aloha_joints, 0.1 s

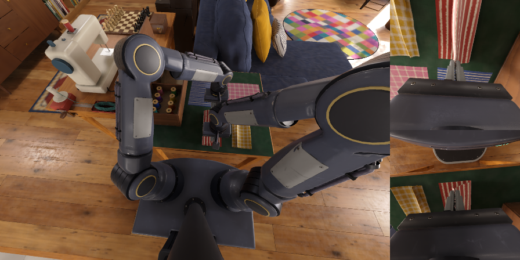R joints -57 26 -23 131 -10 37 43, 276 -58 69, 0 0 -100, -2 100 0, 2. L joints -26 52 12 85 -31 60 55, 458 -52 69, 0 1 -100, -1 100 1, 2. Torso joints 403. Base. Head 6 64. Camera 34 6 655, 43 4 -90, 10 -99 0
[-0.453, 0.903, 0.215, 1.489, -0.539, 1.050, 0.960, 0.02, -0.998, 0.452, -0.410, 2.291, -0.180, 0.640, 0.747, 0.02, 0.403, 0.000, 0.000, 0.000, 0.101, 1.122]

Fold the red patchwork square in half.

[-0.475, 0.963, 0.204, 1.464, -0.547, 1.017, 0.984, 0.03, -0.947, 0.485, -0.423, 2.333, -0.196, 0.553, 0.711, 0.03, 0.403, 0.000, 0.000, 0.000, 0.101, 1.122]
